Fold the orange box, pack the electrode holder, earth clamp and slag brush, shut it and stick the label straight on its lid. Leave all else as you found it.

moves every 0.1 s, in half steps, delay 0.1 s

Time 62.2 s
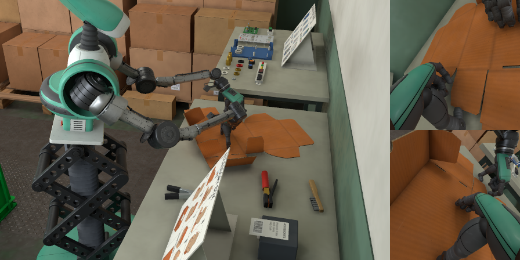C529 R535738669501600505487496599096t515485621i521606624m504607625r488607622l472603603e474693596 L550740727513599500420511560032t514486608i516422607m506457574r490460566l479461560e445697726

L507478480
Rt496508502 L508474476
Rm500486503 L511472473
L510470467t509498497
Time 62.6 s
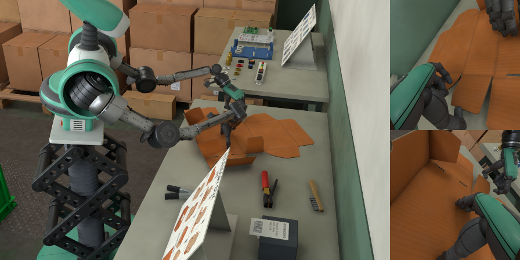C529 R535738669501600505487495599096t515484621i521606624m504606625r488607622l472603603e474693596 L550733725513599500420511560031t516485607i516422607m506457574r490460566l479461560e446696726

L512476469
hold
L507506485
L506514489t505502499
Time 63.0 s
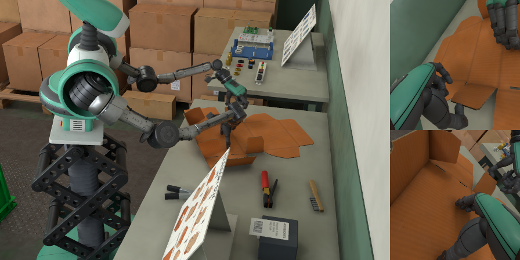C529 R535738669501600505487495599096t515485622i521606624m504607625r488607622l472603603e474693596 L551728722513599500420511560027t519481606i516422607m506457574r490460566l479461560e447695726

hold
Lt503504499
L504500505t501503499
Rm500485503 L500492520497500498500t499503499
